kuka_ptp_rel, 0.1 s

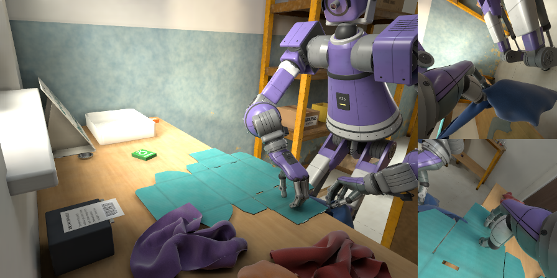R joints 73 1 -55 73 59 -71 -42, 474 146 757, 0 0 -100, -2 100 0, 30, tips 16 23 124, 21 66 125, 4 69 125, -13 72 122. L joints -1 38 -5 114 84 -63 -126, 259 160 664, 41 -31 -86, 43 89 -11, 0, tips 2 -40 123, 21 -46 124, 9 -53 129, -13 -46 121. Torso joints 383. Base. Camera 1036 560 1155, -53 -78 -33, -83 55 2

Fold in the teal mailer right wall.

R: PTP_REL {A1 -0.02, A2 0.03, A3 0.00, A4 0.06, A5 -0.01, A6 -0.01, A7 0.03}
R: GRIP(28.1)
L: PTP_REL {A1 3.72, A2 1.12, A3 -0.65, A4 1.04, A5 0.82, A6 -2.66, A7 4.67}
